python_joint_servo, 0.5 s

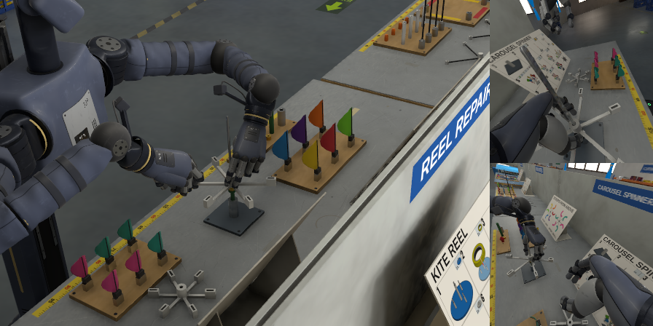R joints 96 71 -73 128 102 -63 43, 418 -156 269, -17 38 -91, 91 42 0, 33, tips 15 23 124, 24 70 125, 6 70 125, -10 40 66, -21 39 59. L joints 72 46 -69 104 109 -70 -17, 445 91 127, -31 -9 -95, -25 97 -1, 36, tips 15 -21 125, 24 -73 126, 6 -72 126, -10 -40 63, -22 -39 57. Torso joints 546. Base. Camera 983 -1290 1139, -29 78 -55, 95 31 -5
right.servo_j([1.675, 1.237, -1.270, 2.226, 1.775, -1.103, 0.756])
right.gripper.move(0.033)
right.move_thumb(0.015, 0.023, 0.124)
right.move_index(0.024, 0.070, 0.125)
right.move_middle(0.006, 0.070, 0.125)
right.move_ring(-0.010, 0.040, 0.066)
right.move_little(-0.021, 0.039, 0.059)
left.servo_j([1.249, 0.812, -1.210, 1.824, 1.895, -1.221, -0.303])
left.gripper.move(0.036)
left.move_thumb(0.015, -0.021, 0.125)
left.move_index(0.024, -0.073, 0.126)
left.move_middle(0.006, -0.072, 0.126)
left.move_ring(-0.010, -0.040, 0.063)
left.move_little(-0.022, -0.039, 0.057)
torso.move(0.546)
base.move(0.000, 0.000, 0.000)

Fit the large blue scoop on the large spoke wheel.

right.move_thumb(0.015, 0.022, 0.124)
right.move_index(0.024, 0.071, 0.125)
right.move_middle(0.006, 0.071, 0.125)
right.move_ring(-0.010, 0.041, 0.065)
left.servo_j([1.282, 0.788, -1.190, 1.752, 1.925, -1.272, -0.330])
left.move_ring(-0.010, -0.040, 0.066)
left.move_little(-0.021, -0.039, 0.059)
